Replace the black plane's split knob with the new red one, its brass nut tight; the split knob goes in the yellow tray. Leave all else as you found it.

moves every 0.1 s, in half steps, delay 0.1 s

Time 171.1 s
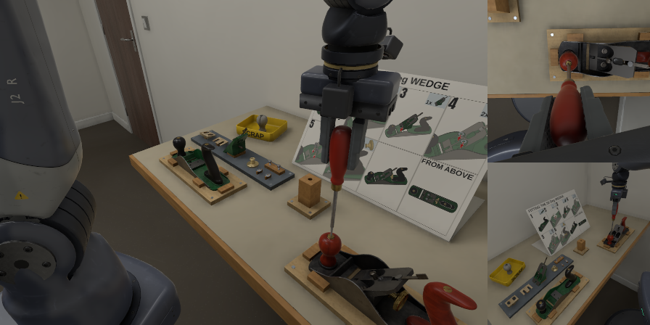C531 R531559342501600500580500440028e454473325

R500512500499512501500
R500512500499512501500
R500510500500514500500
R499512499501514501500
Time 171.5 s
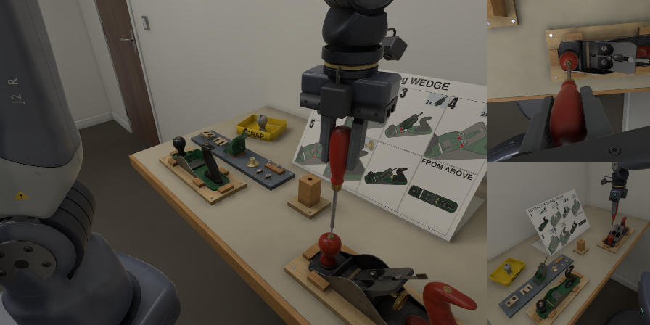C531 R531559342500600500576500435028e454473325

R499512499501512501500
R499512499499512501500
R500500500500498500500
hold
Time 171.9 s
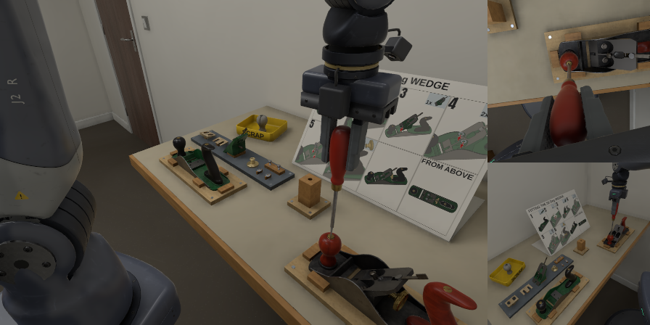C531 R531559342500600500572500430028e454473325

hold
hold
hold
R500488500500498500500
R500478500500494500500
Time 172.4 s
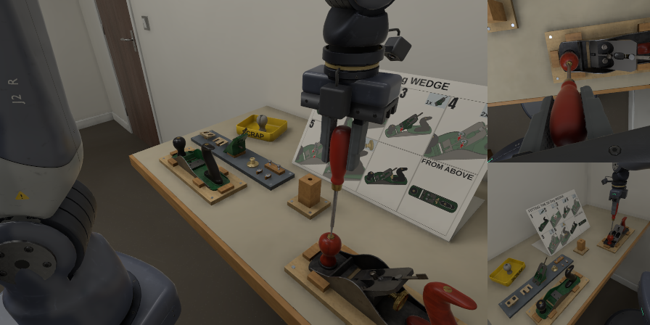C531 R532558342500600501574500432028e454473324

R500476506500486500500
R499480513497476500500
R499486521499470499500
R498494528500466500500
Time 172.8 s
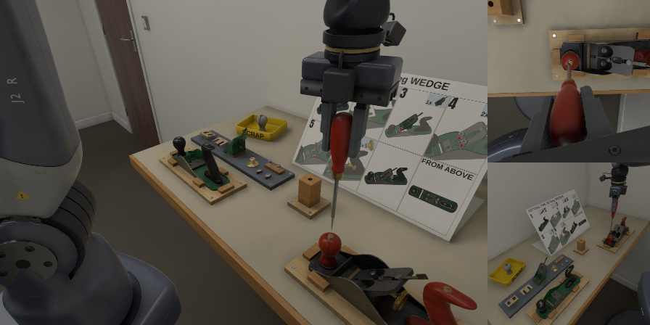C531 R532554345500600500584500445028e453473325

R500498533500464500500
R500500533500464500500
R498500534501464501500
R498500534501464501500
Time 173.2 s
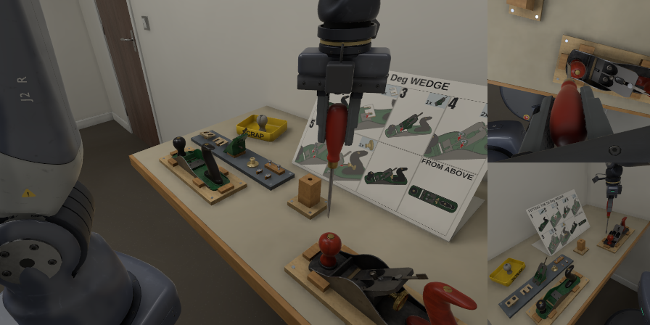C531 R531554352500600500595500470028e455473327

R500500533501464499500
R500498533501464499500
R500498533500464500500
R500500535500464500500
